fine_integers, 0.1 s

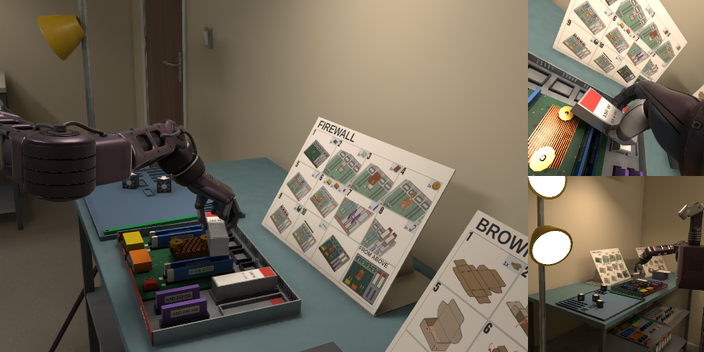R 370 -444 113, 0 0 -100, 74 -67 0, 31, tips 12 17 104, 20 60 105, 5 61 105, -8 36 47, -18 35 43. Base. Camera -286 -1088 554, 73 59 -34, 64 -77 4
37049,-44389,11276,-28687,-12748,-77,3073,1203,1748,10441,1970,6043,10542,535,6119,10512,-844,3591,4672,-1821,3484,4263,0,0,0

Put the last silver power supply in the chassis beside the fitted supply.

36406,-46395,11313,-29678,-10186,53,1610,1376,3942,9844,1919,4933,10262,500,5124,10207,-853,3611,4643,-1788,3484,4264,4,9,0
